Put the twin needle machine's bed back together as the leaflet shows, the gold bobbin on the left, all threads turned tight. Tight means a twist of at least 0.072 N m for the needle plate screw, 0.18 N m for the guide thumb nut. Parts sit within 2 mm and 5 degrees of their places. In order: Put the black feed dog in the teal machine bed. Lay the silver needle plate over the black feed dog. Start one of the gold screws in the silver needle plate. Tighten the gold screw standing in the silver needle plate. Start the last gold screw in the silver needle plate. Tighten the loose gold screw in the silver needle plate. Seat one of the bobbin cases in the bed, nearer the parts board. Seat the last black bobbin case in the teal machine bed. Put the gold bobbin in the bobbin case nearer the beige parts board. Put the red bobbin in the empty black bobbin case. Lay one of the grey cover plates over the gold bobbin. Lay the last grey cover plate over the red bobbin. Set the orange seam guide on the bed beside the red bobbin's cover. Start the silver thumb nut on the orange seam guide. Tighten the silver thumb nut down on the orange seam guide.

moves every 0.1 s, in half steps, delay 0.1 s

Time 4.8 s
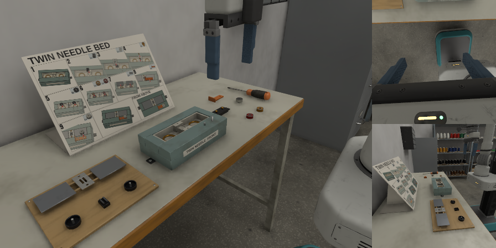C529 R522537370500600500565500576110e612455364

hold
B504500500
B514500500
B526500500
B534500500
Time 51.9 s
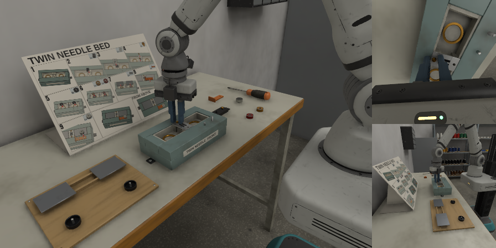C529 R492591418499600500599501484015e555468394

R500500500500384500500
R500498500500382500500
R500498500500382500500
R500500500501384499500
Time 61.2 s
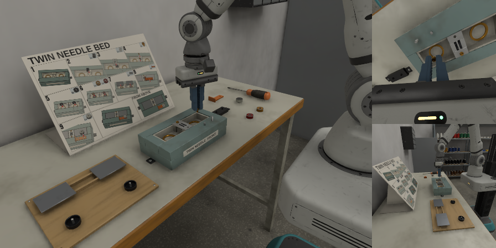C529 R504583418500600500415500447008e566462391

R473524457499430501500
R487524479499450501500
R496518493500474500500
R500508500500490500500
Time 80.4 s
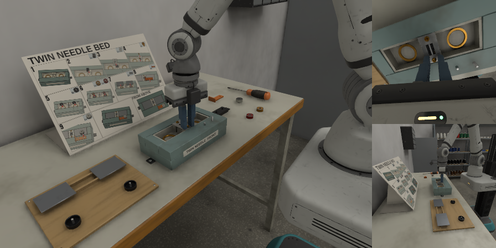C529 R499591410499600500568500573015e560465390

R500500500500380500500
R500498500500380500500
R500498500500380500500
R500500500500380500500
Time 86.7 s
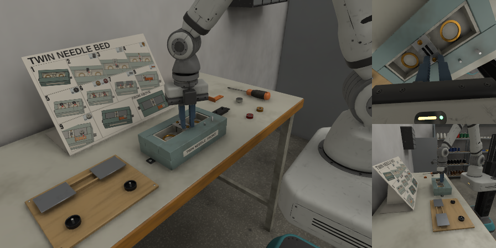C529 R499591410500600500589500546015e560465390

R500500500500388500500
R500500500500388500500
R500500500500386500500
R500500500501386499500
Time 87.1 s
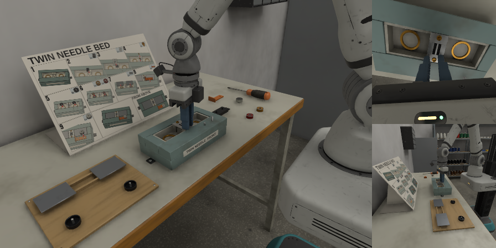C529 R499591410499600500525500597015e560465390

R500500500501386499500
R500500500500394500485
R501500501500434500500
R501500501500476500500
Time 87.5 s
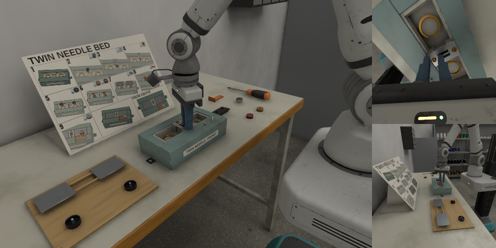C529 R499591410500600500450500586014e560465390

hold
hold
hold
R500500500500544500500
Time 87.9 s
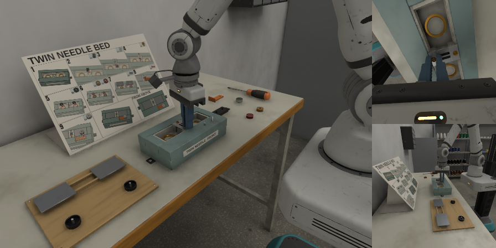C529 R499591410500600500446500584008e560465390

R500500500500588500500
R500500500500604500500
R500500500500606500500
R500500500500606500500
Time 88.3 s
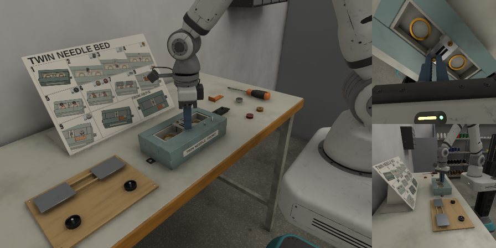C529 R499591410500600500514500599008e560465390

R500500500500606500500
R500500500500606500500
R500500500500606500500
R500500500500606500500
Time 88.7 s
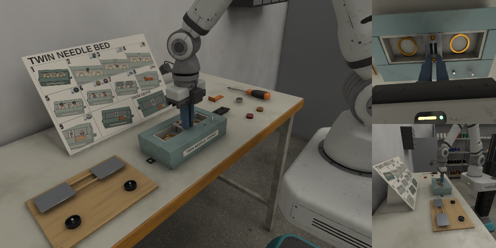C529 R499591410500600500580500560008e560465390

R500500500500606500500
R500500500501606501500
R500500500501606501500
R500500500500606500500
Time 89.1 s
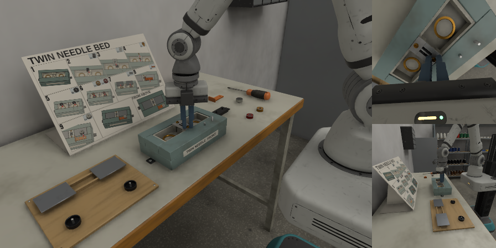C529 R499591410500600501599500486008e560465390

R500500500500606500500
R500500500500606500500
R500500500500600500500
R501500501500564500500
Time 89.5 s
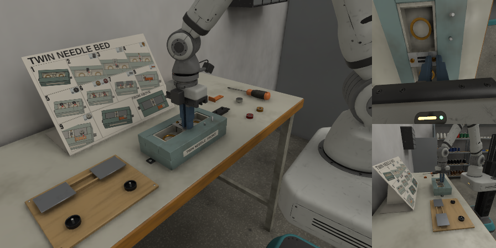C529 R499591410500600500561500421008e560465390

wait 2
R500500500500500500500
R500500500500500500510
R500500500500500500507
hold
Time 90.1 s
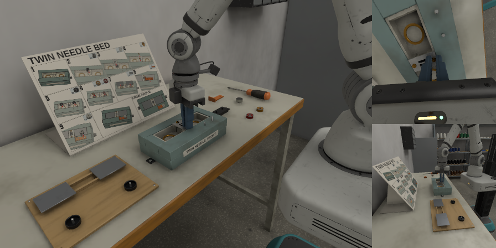C529 R499591410500600500553500415007e560465390

hold
R500496500500498500500
R499484499500488500500
R494472490500476500500
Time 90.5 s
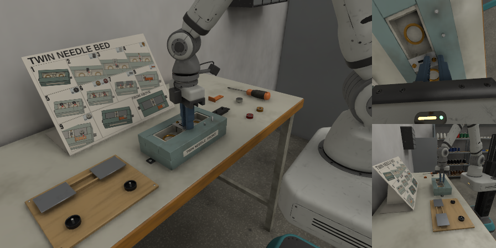C529 R499591410500600500554500416014e561465390

R476472467500456500500
R458482444500436500500
R443492424500428500500
R437498417500426500527
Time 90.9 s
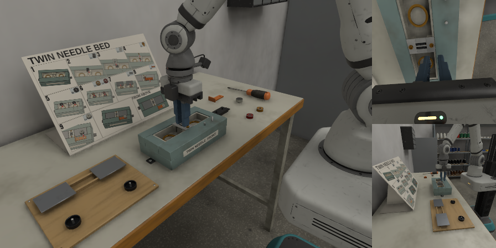C529 R493586402500600500581500441014e559465385

R436500413500426500500
R436500413499426501500
R436502413499428501500
R437506414500428500500
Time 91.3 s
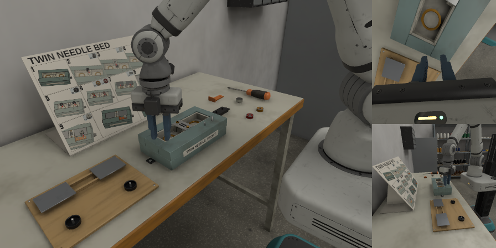C529 R479586383500600500600500493033e550469378

R438518418500426500500
R445532426497426500500
R462546448497428500500
R478550472499432501500
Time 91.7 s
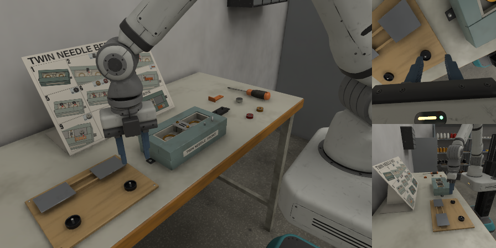C529 R467591366500600500589500546041e539477372

R491538490500450500500
R497522497500470500500
hold
R501502501499496501500
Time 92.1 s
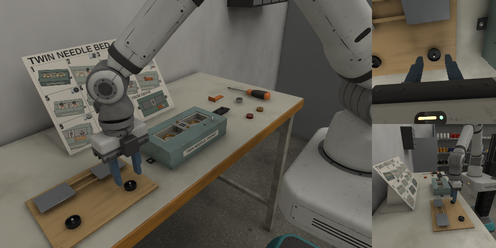C529 R465598364500600500569500572041e535480370

hold
hold
hold
R500510500
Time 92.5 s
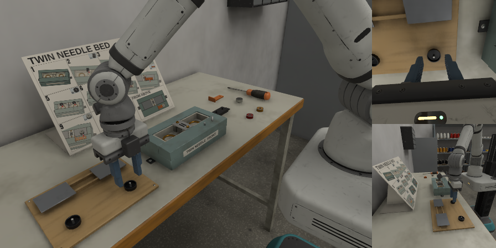C529 R465598364500600500569500573041e535480371

R500522500
R500524500
R501518499
R501510499
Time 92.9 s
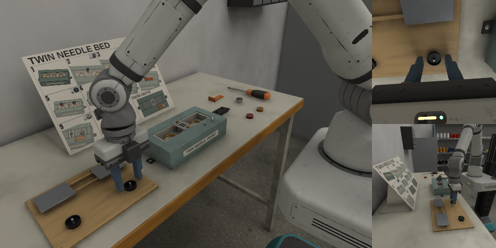C529 R465602364500600500569500573041e533482371

hold
hold
R500498500500500500460
hold
hold
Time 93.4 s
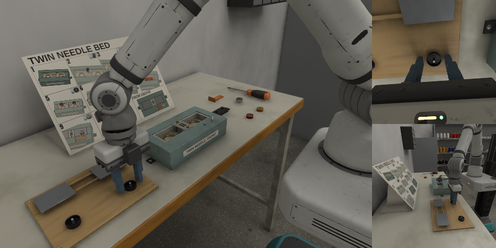C529 R465603364500600500569500573037e533482370

hold
hold
hold
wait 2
R501486501
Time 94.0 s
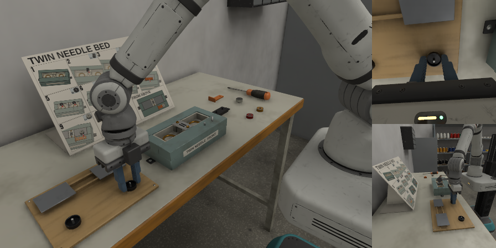C529 R465603364500600500569500573029e533482370

R503468503
R506446510
R511434522
R524434545
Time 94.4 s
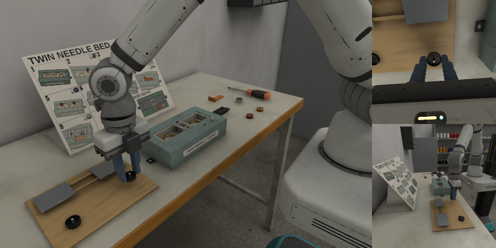C529 R466593366500600500569501573029e539477372

R536444567
R545464583
R549482591
R548494593
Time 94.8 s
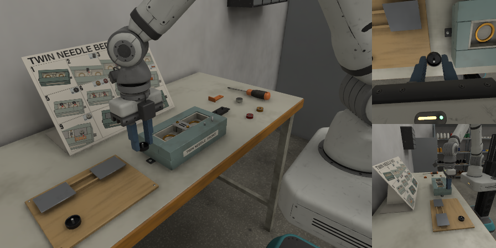C529 R475584383500600499569501573029e549470380

R548500593
R547510586
R542520578
R525536550
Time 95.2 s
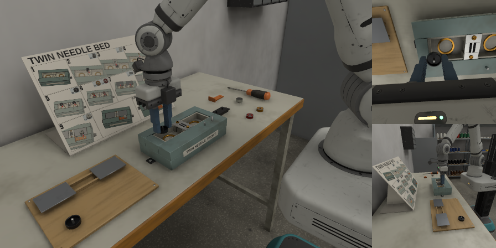C529 R485586402500600499569501573029e554468387

R510546520
R503538503
R500522500
R500508500
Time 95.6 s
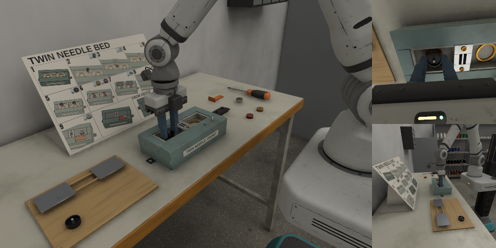C529 R486594404500600500569500573029e550470389

hold
hold
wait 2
R500502500
hold
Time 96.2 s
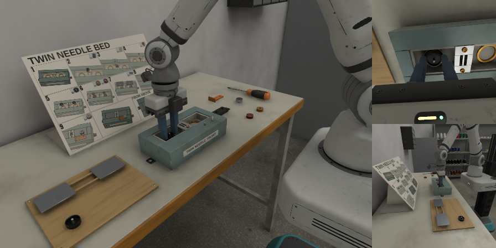C529 R486594404500600500569500573029e550470389

R500504500
R500504500
R501504499
R501504499
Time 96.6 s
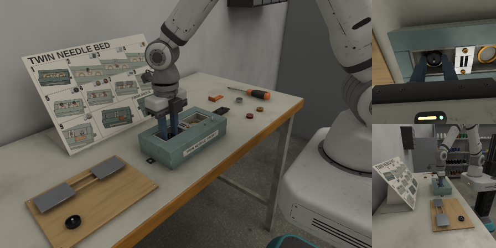C529 R486595404500600500569500573029e549471389

R500504500
R500504500
hold
R500502500
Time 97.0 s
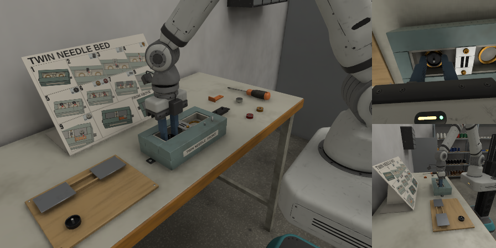C529 R486596404500600500569500573029e549471389

hold
hold
R500502500501500501510
R500502500501500501506
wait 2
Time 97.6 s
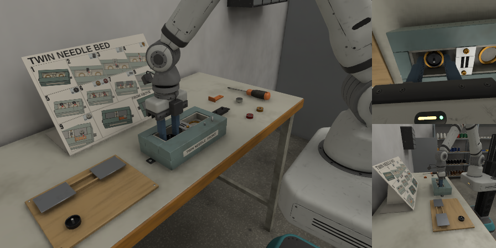C529 R486596404499600500569500573036e549471389

R500490500
R500476500
R494460490
R483448475
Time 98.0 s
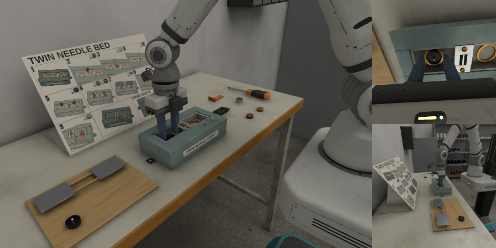C529 R486592404499600500569500573035e552469388

R465454451
R449478428
R440496411499500499507
R437502409
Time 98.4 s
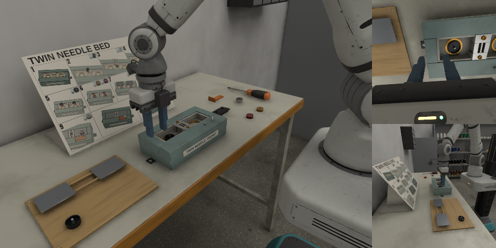C529 R476586389500600500569500573035e549470382

R437500409
R436500407
R436500407
R436500410
